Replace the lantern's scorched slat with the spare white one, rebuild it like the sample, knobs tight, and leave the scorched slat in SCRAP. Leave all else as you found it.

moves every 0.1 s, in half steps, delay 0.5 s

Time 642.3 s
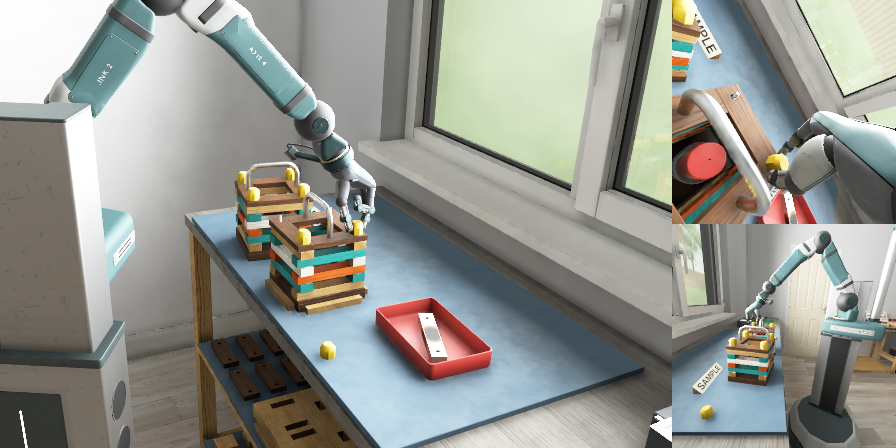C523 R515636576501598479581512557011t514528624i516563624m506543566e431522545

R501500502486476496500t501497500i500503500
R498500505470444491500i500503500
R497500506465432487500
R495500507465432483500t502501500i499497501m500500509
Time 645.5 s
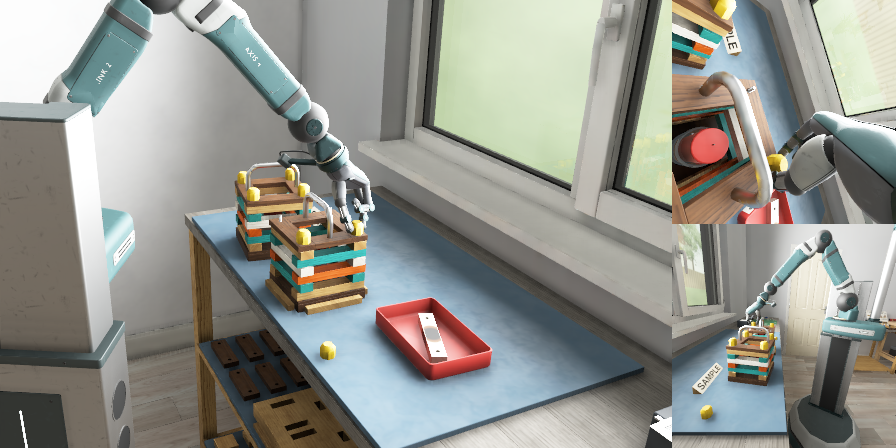C523 R515636576517594469565512575014t515525624i515564625m507544574e429521545

R507498496526554522500t500514497i501490497m500500497
R508498493531566524500t501516496i501487496m500500497
R507498492534568520500t504519495i502485495m500500497
R506498490533566514500t506522494i502483495m500500497
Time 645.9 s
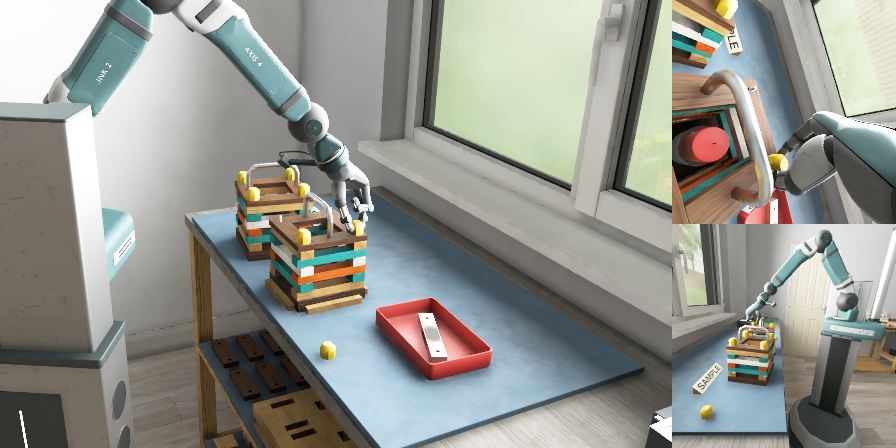C523 R515636576517594470566512574012t515526624i516564625m507544571e429521545

R503498489531560510500t505517496i502486496
R502500492519538506500t502505499i500495499m500500501
R502500495505510502500t500498500i499501499
R500500500486474496500t501496500i499503500
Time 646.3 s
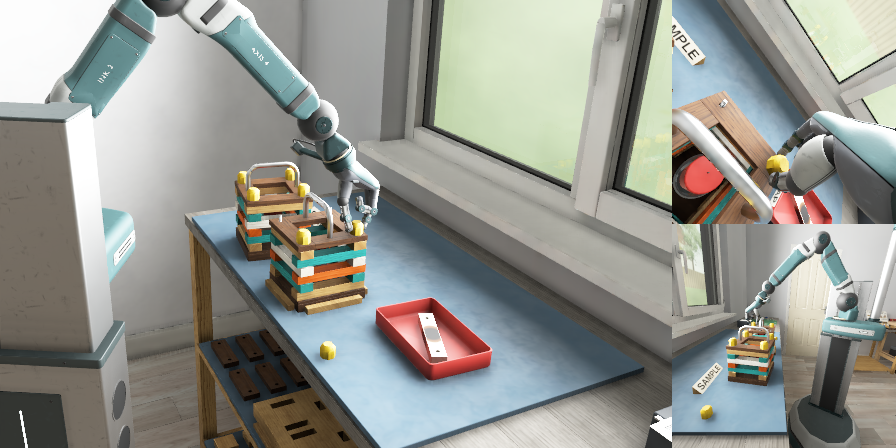C523 R515636576494599486588512546012t510526624i516563625m507544567e431522545

R497500504470444491500i500503500
R497500506465432485500
R495500507465430483500t506507500i499497500m499500508
R492502507468434479500t506506500i499497500
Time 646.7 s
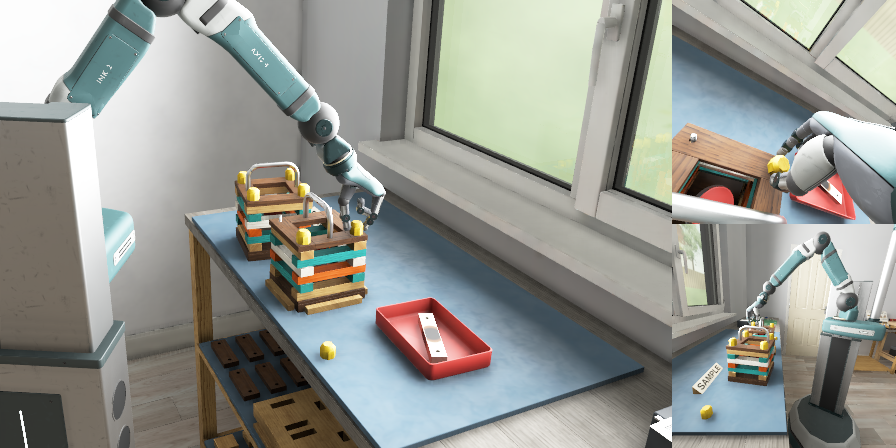C523 R515636576487599508598512516012t509526624i517564625m507544565e431522543

R492502507471444477500t504506500
R496500505484466484500t502502500i499500500m500500502
R499500503494488494500t501510498i501491498m500500499
Rt502520494i503482494m500500497
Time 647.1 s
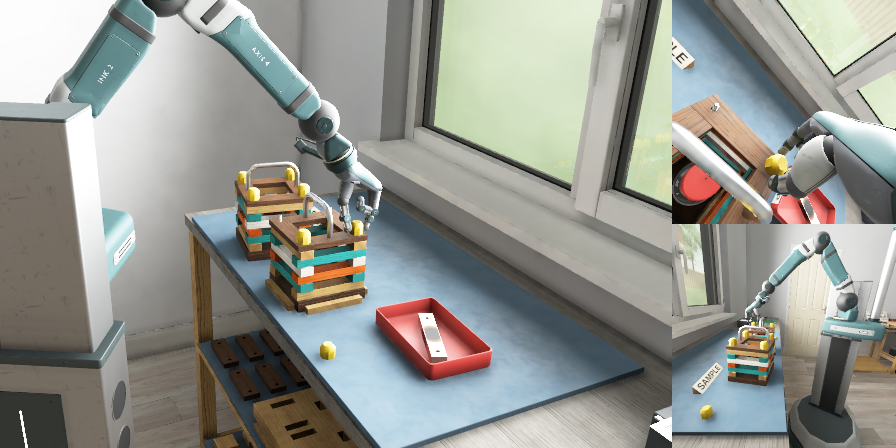C523 R515636576497599483585511551017t510523624i516567625m507544567e431522544

Rt502526491i504477491
Rt501519494i503484494
Rt500506499i500495499m500500501
Rt500498500i499502500m500500502
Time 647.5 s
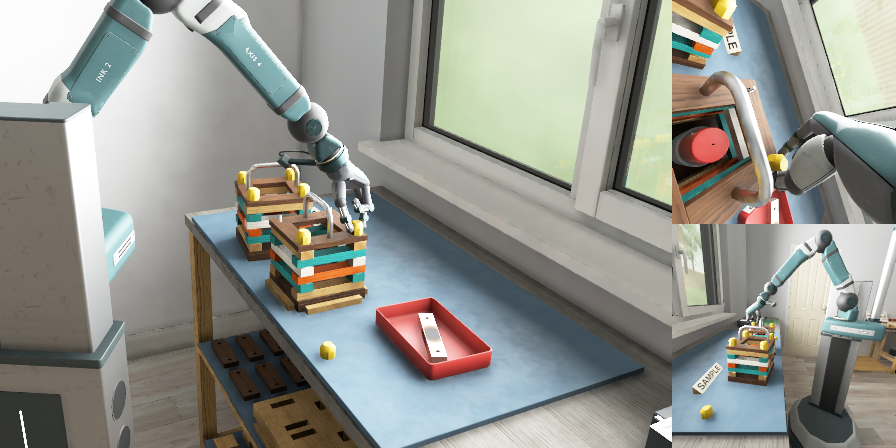C523 R515636576518594470566512575014t515525625i515565625m506544574e429521545

Rt500496500i499504500
Rt500495500i500506500
hold
Rt500499500i500504500
Rm500500501
Rt501501500i500502500
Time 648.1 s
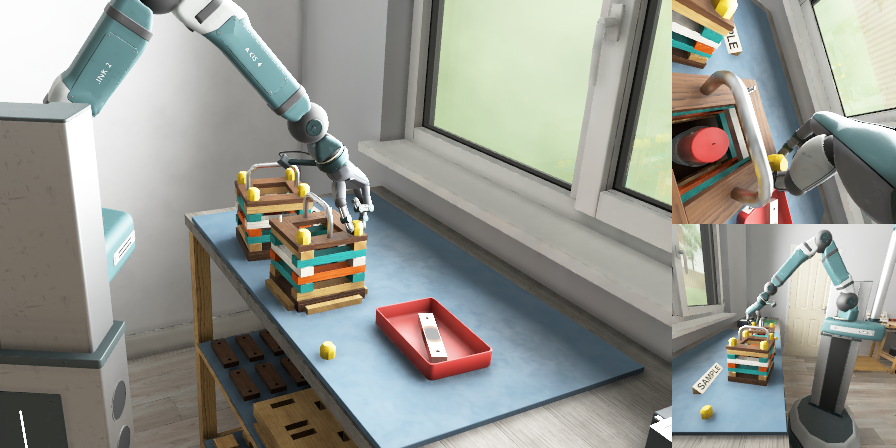C523 R515636576518594470565512575014t514525624i515564625m506544573e429521545

hold
R500496500
R500476500
R499456503t500499500i499502500
R499446523501498502500
R500450550504496503500
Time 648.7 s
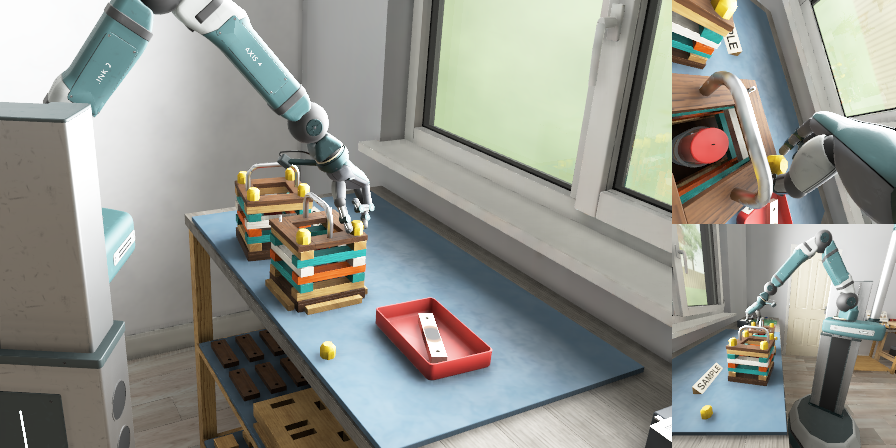C523 R515636576518594470566512575021t514521624i515570625m506544574e429521545

R499474578505496504500t500499500
R497498598506494506500
R492510610506492506500
R486512612506492506500
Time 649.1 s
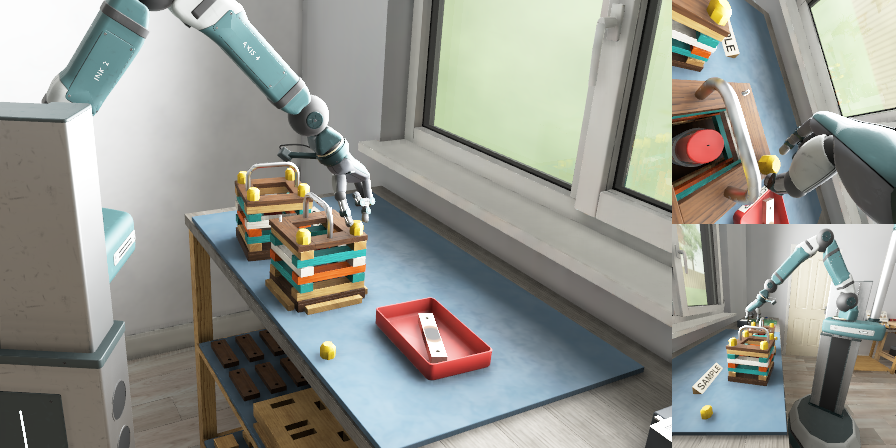C523 R515631576518594470565512575021t515522624i515572625m506544574e427520544

R479510612507492505500
R476510609507494505500
R471512609506494506500
R467510610506492506500
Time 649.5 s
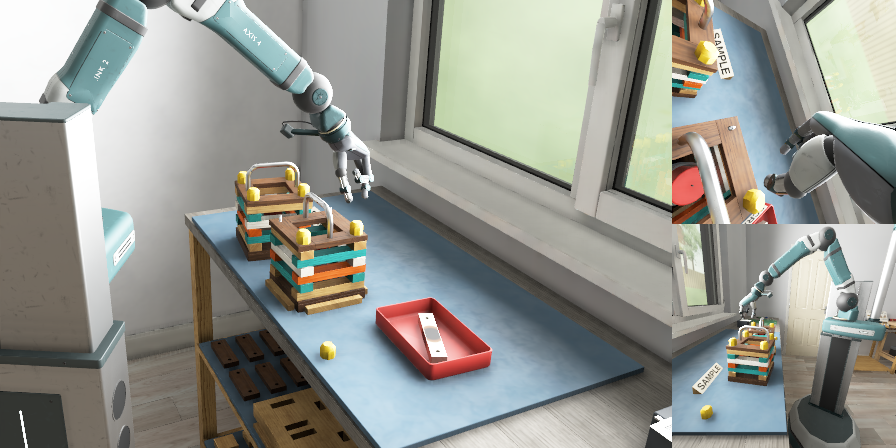C523 R514625591516595473562512577022t515521624i515573625m506544574e426520548

R463510607506492506500
R459510604506494506500
R454510603506494506500
R448510601505492504500
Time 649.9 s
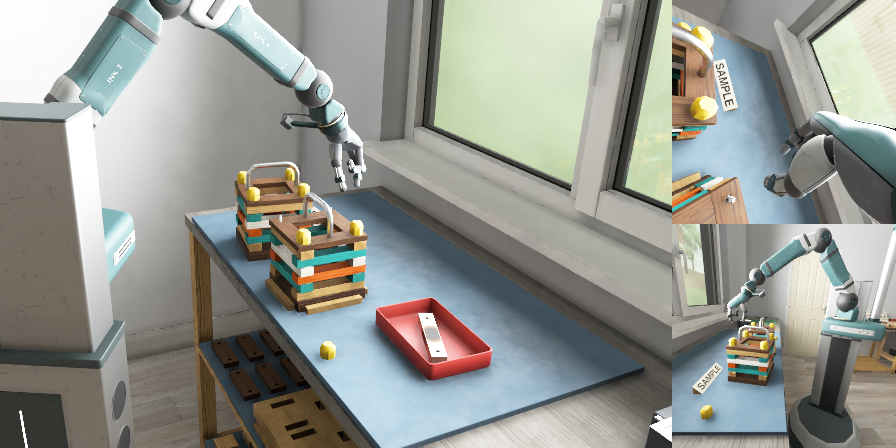C523 R511627615513597478558511581023t515521624i515573625m506544574e429526558

R445510599503492505500
R444508597504494507500
R441508596504494507500
R436508592503494505500
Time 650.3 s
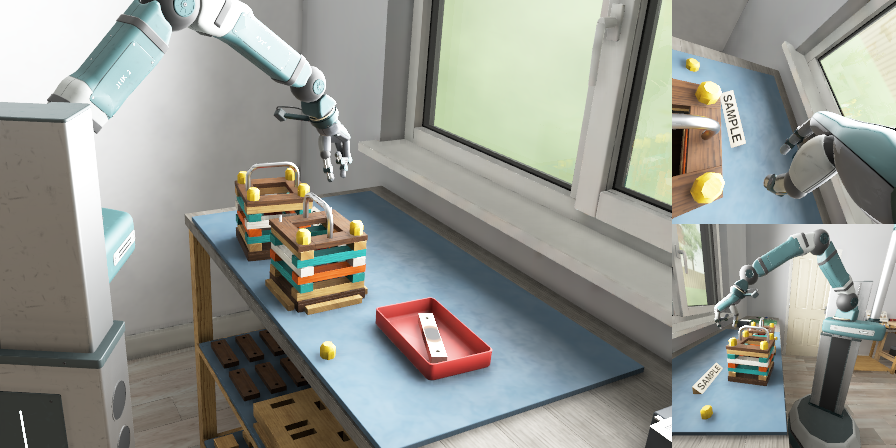C523 R503629638509598482553511584023t515521624i515573625m506544574e430532569

R433510589503494505500
R430510589503494505500
R427516583503494505500
R427526579503494505500
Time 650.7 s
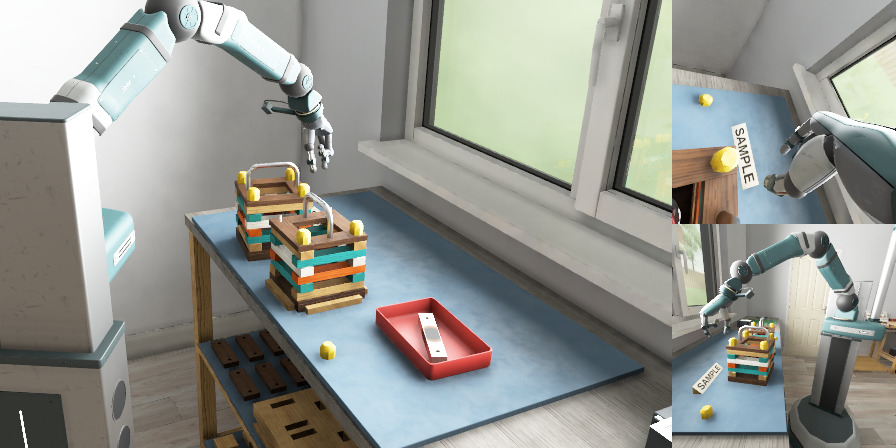C523 R492631659505599484548511587023t515521624i515573625m506544574e428538579

R437550564503496505500
R451576548502498504500
R473594526501498502500
R490598510
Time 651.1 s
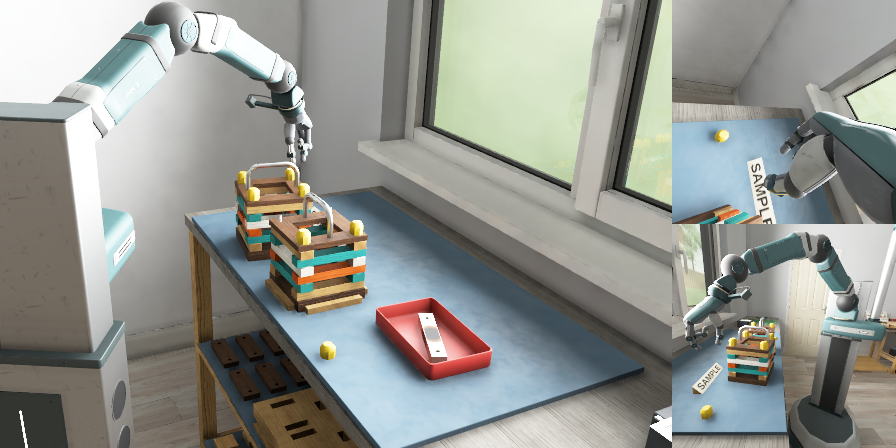C523 R478634678501599486543512589023t515521624i515573625m506544574e424546589

R496582502
R497558499
R499530498
hold
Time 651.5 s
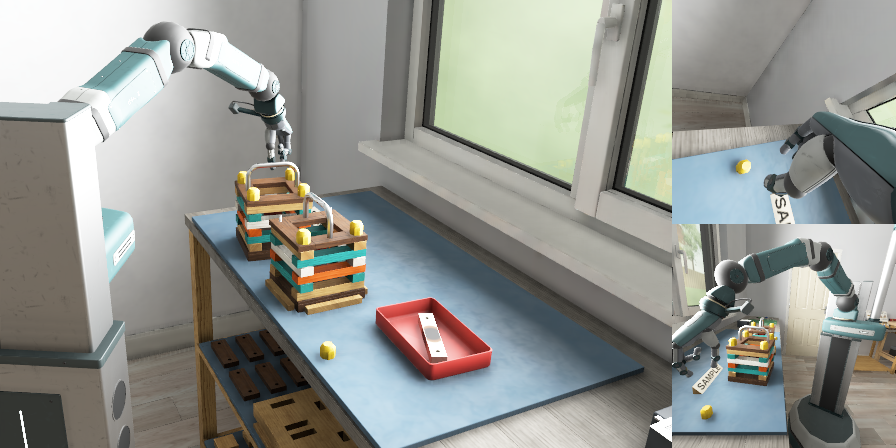C523 R465644692498599487540513591023t515521624i515573625m506544574e421557597

hold
hold
hold
R501518502499496498500
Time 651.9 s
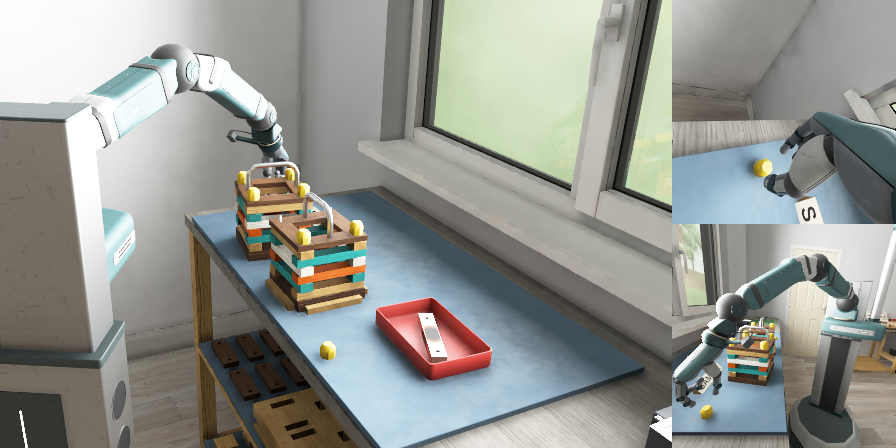C523 R464661693498599487539513591023t515521624i515573625m506544574e422566601

R502536504498494496500
R500544504
R500540500
R499524498
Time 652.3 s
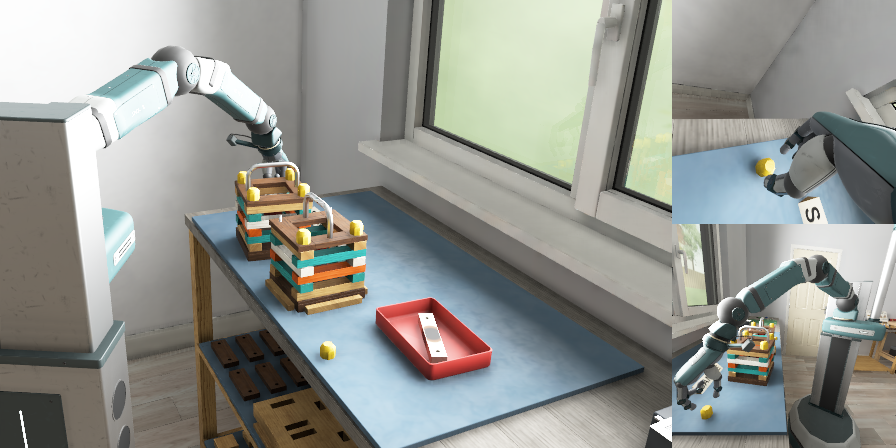C523 R464663693498599487539512591023t515521624i515573625m506544574e422567601

hold
hold
R500502500500500500500t500505500i500497501
hold
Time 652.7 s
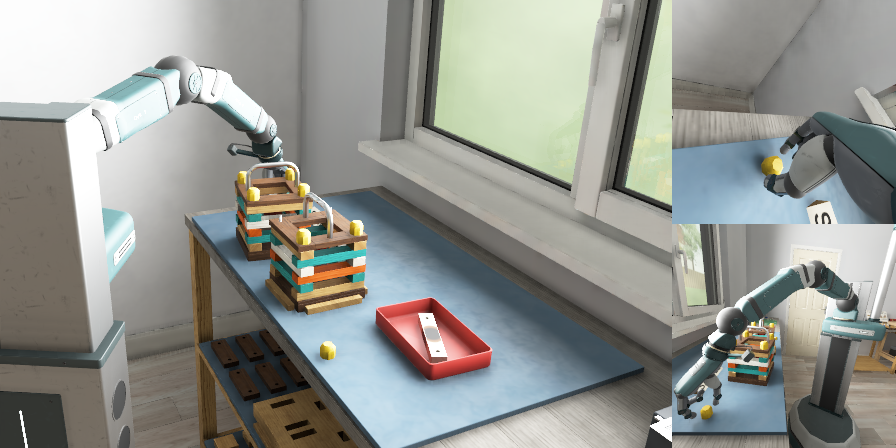C523 R464670694500599486537513592023t515521624i515573625m506544574e423572603

Rt500505500i500496500
Rt500505500i500493500
Rt500504500
Rt500504500i500494500
Rt500501499i501497499
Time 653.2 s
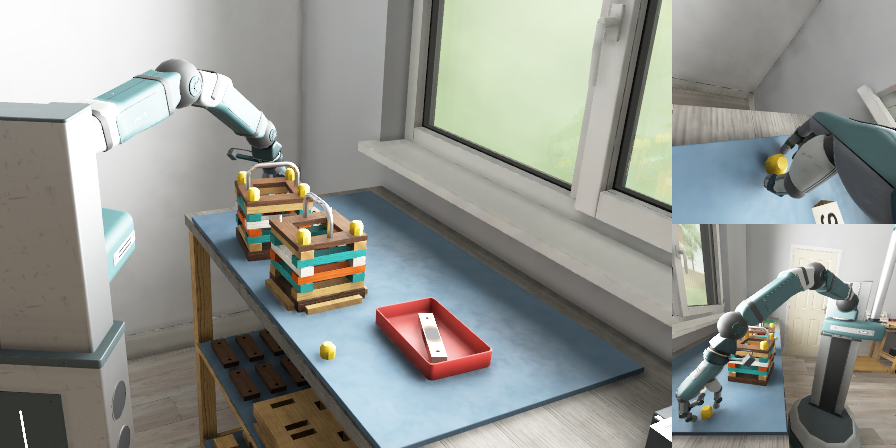C523 R464672694500599487537512592022t515521624i515572625m506544574e423573603

Rt500504499i501493498m500500499
Rt501509497i502490497m500500497
Rt501511497i501489497
Rm500500497
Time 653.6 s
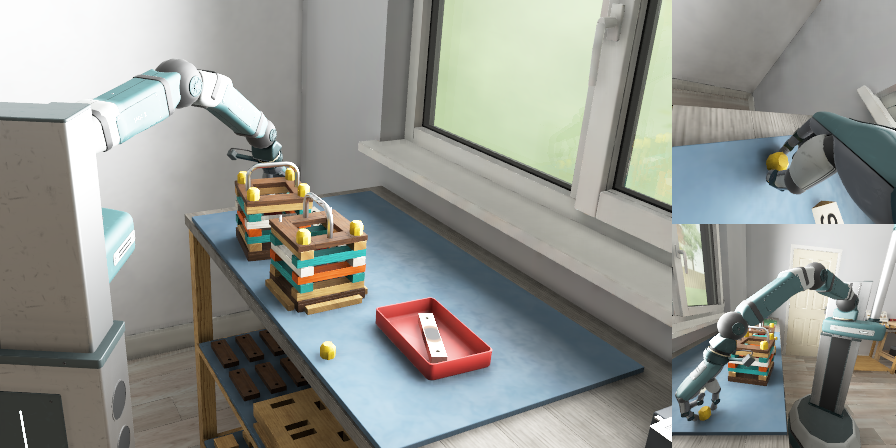C523 R464672694500599487537512592013t515527624i515568626m506544574e423573603

R500500500m500500497
Rm500500497
Rm500500497
hold
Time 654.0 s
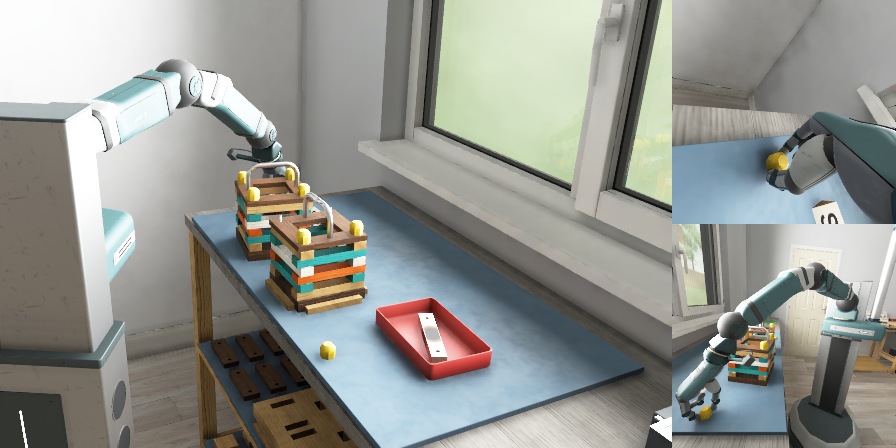C523 R464672694500599487537512592012t515528624i515566625m506544573e423574603

Rm500500497
hold
Rm500500497
hold
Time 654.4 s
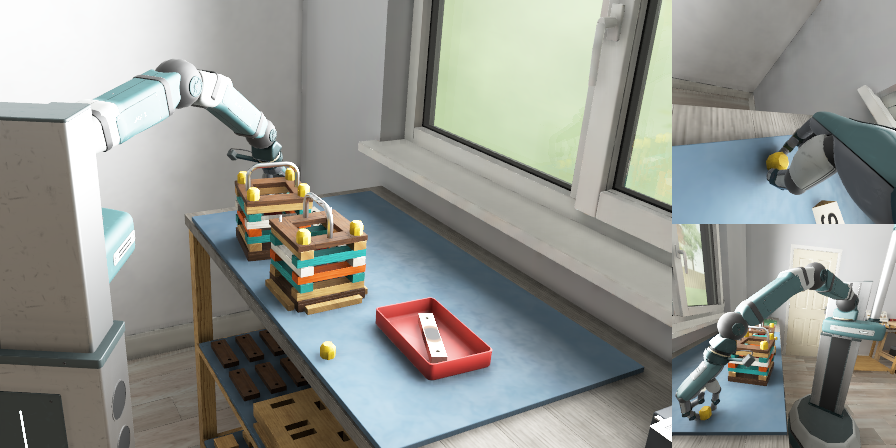C523 R464672694500599487537512592011t515529624i515566625m506544569e423574603

R500496500
R500478500m500501498
R500456500
R500428500
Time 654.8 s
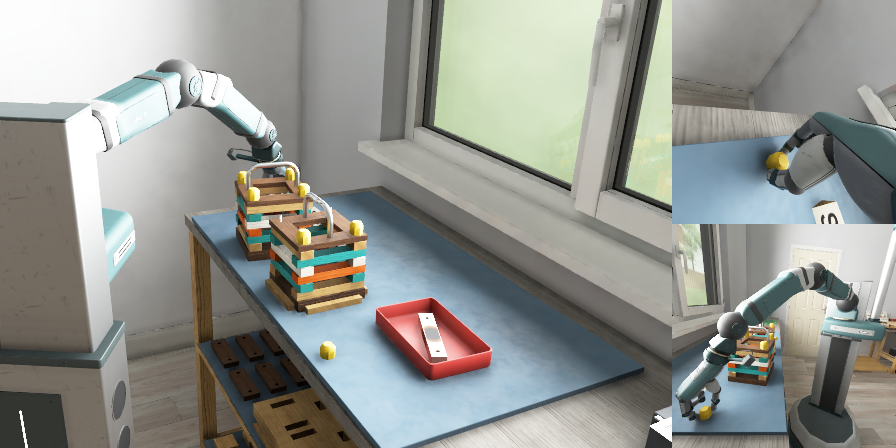C523 R464672694500599487537512592011t515529624i515566625m506544565e423574603

R500408500
R501398497
R506396494
R517402481500504500500
R530410463500508500500
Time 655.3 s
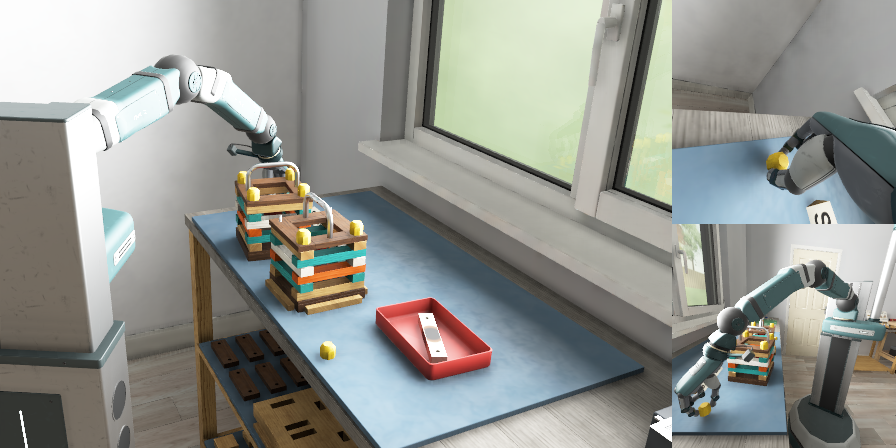C523 R464667694500599487537512592011t515529624i515566625m506545563e422570602

R544430444498510501500
R555452429498512501500
R559476420500514500500
R559490413500516500500
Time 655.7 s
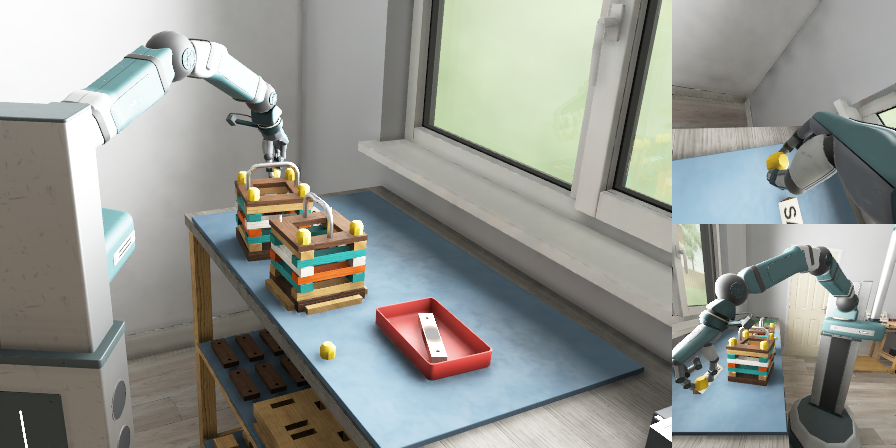C523 R464646693500599487537512592011t515529624i515566625m506545562e421558598

R556496407500516500500
R554498407498516501500
R551498406498516501500
R549498402500518500500
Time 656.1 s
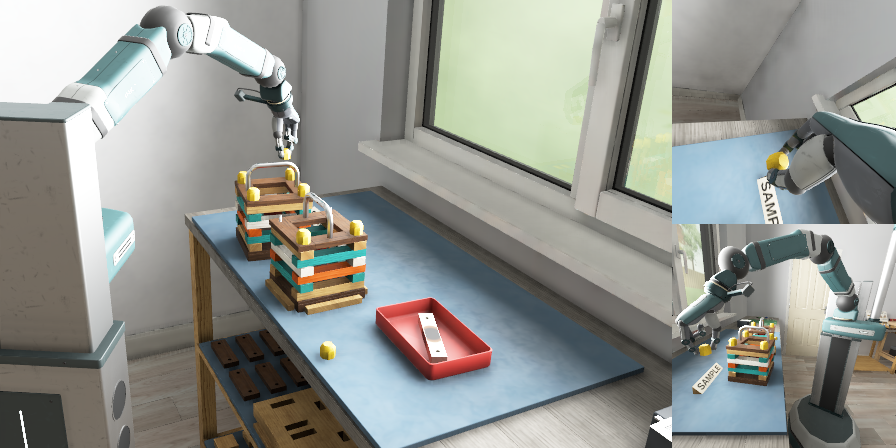C523 R473631682499599487544512589011t515529624i515566625m506545562e422546590

R545498400500518500500
R540498398498516501500
R536500398498516501500
R533500398500518500500
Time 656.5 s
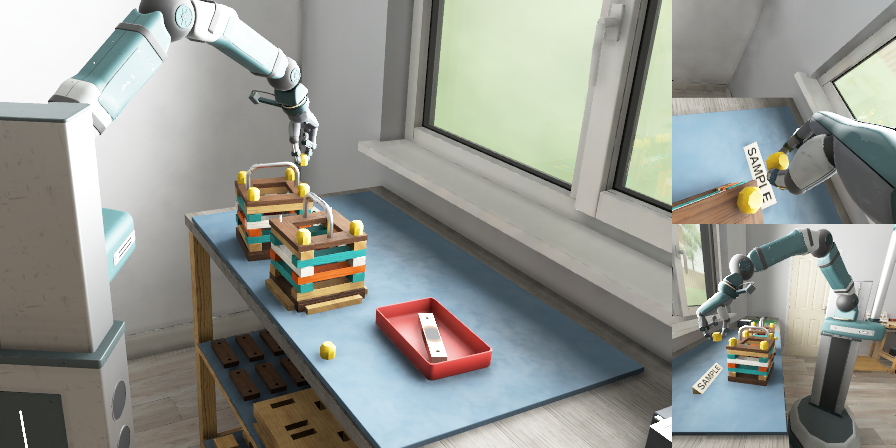C523 R485630663497599487554512583011t515529624i515566625m506545562e425537580

R529498395500518500500
R525498393498518501500
R520498395498518501500
R515498403500516500500
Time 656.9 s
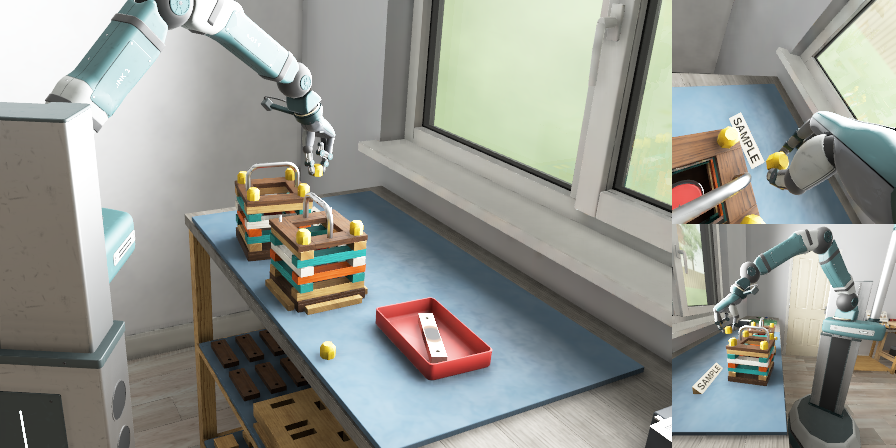C523 R494629642496599488564512575011t515529624i515566625m506545562e427530569

R511498421499512498500
R507500442498510501500
R503502469
hold
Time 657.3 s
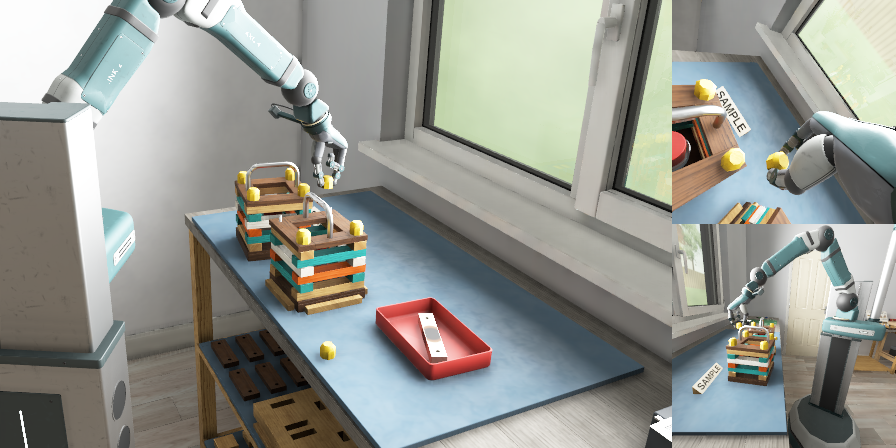C523 R500629620494599489574512566011t515529624i515566625m506545562e426524559

hold
R502498499
R501500497t501511497i502488497
R500512496t501514496i502486496
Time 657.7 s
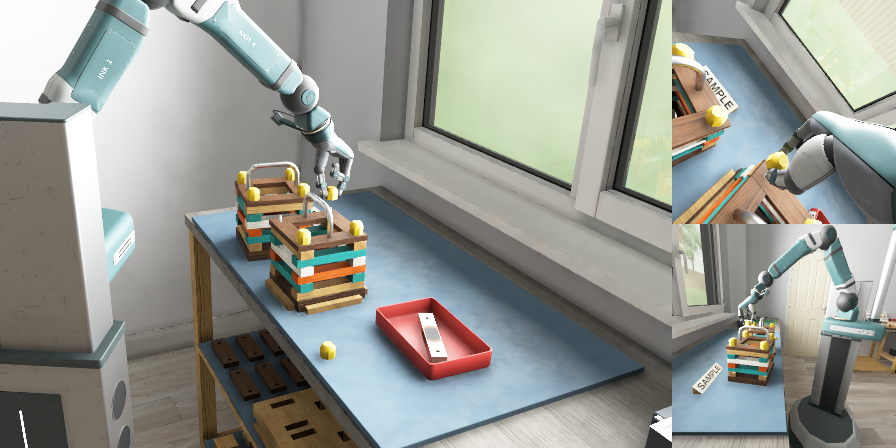C523 R502629603493599489580512558011t515529624i515566625m506545562e424520552

R500522496i502485496
R498524496t501514496
R499518498
R499508498
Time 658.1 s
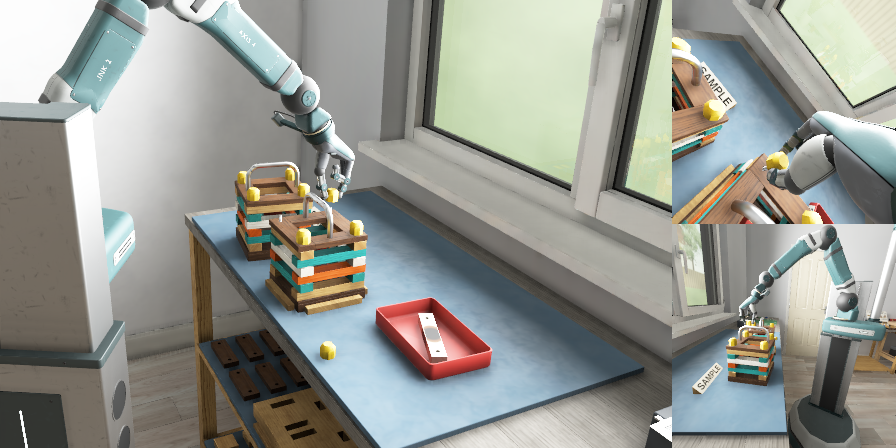C523 R502629602493599489581513558011t515529624i515566625m506545562e424520551

hold
R500500500
hold
R500502500
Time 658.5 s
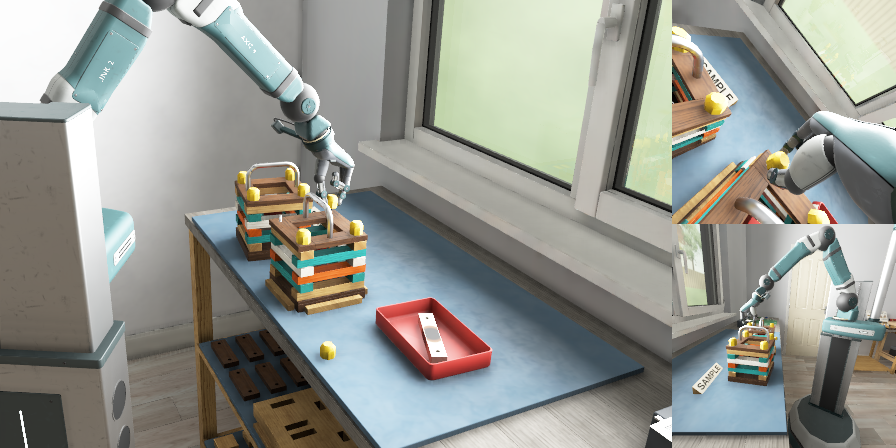C523 R502633601492599489581513557010t515530624i515565625m506545562e426521552

R500504500
R500506500
R500508500
R500506500
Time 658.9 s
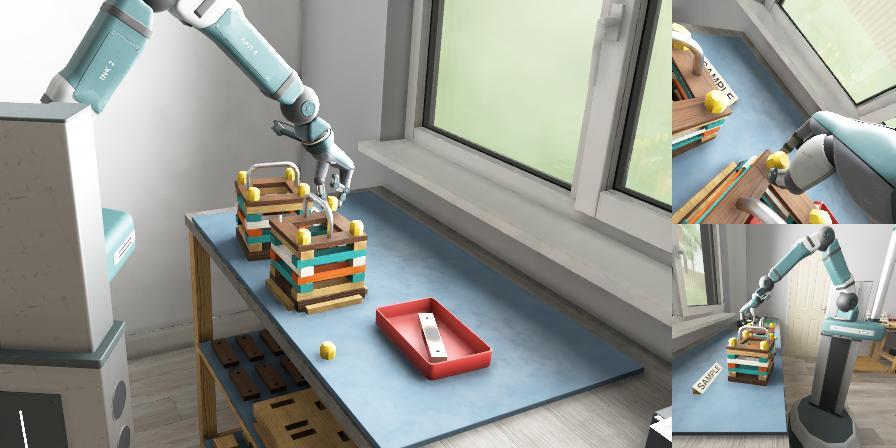C523 R502634601493599489581513557010t515530623i515565625m506545562e426521552

hold
hold
R503500496518538508500t501518495i503482494
R505500493536574517500t501514496i502486495
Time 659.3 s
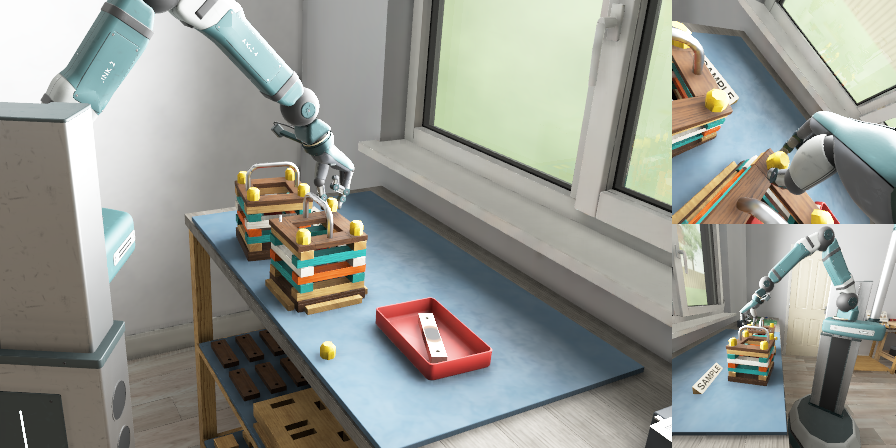C523 R502635601493599489581513557010t515530623i515565625m506545562e427522553

R504500491547586515500t501505499i501495499
R501500490544572510500t501499500i500502500
R500500500507510501500t501498500i500504501
R500498509464440492500t501498500i500504500
R501498513446406481500
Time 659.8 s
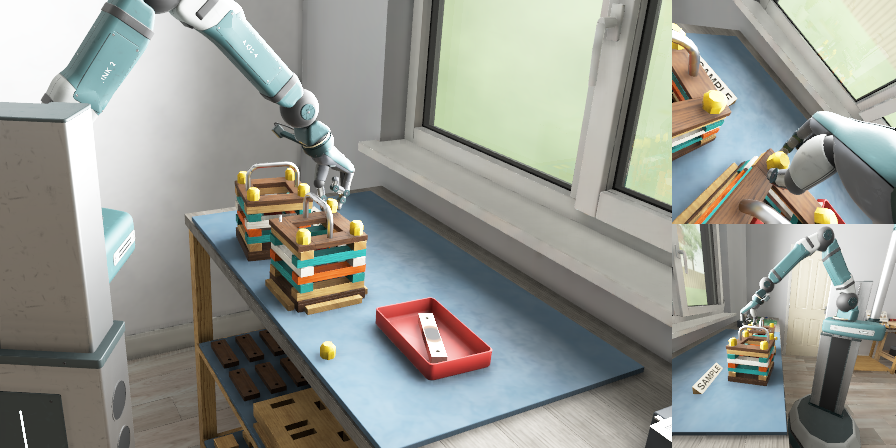C523 R502635601489599495586512549010t515529624i515564625m506545562e427522552

R495500512449398473500t499500500i500495500m500499512
R490500510455398463500t499500500i500496500
R488500507464414463500i500495500
R496498502493482492500i500499500
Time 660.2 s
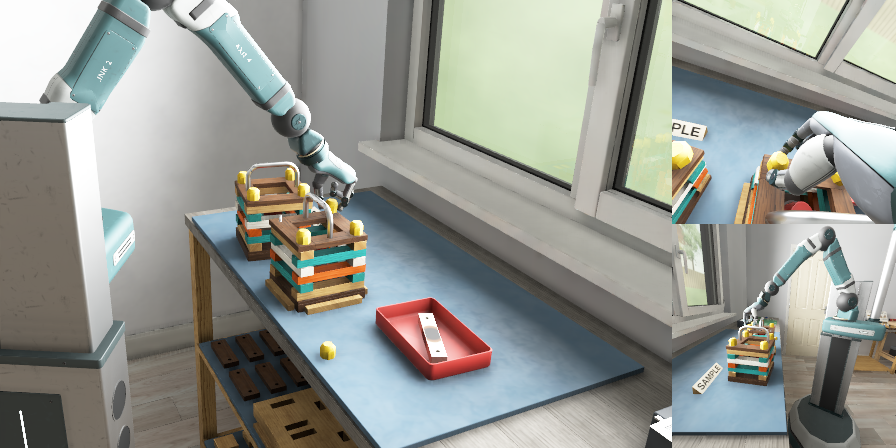C523 R502635601486596523598511513014t515527624i515566625m506545562e426521551

R507498496523558526500t501508499i501492498m500500499
R511500492541594537500t502516496i503484495m500500497
R509500491548602533500t501514497i502486496m500500498
R502500487554600523500t500503499i500497499m500500501
